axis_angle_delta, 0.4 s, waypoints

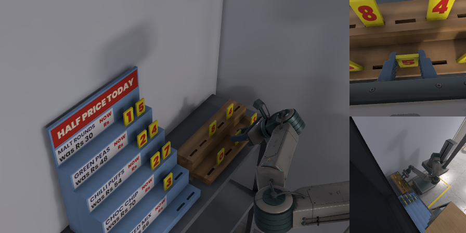R 630 -9 59, 75 10 -65, 13 -99 0, 35. Camera 2 970 1121, 52 -55 -65, -72 -69 0

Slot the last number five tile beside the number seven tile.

position: 0.0 0.0 1.1; gripper: 0.0
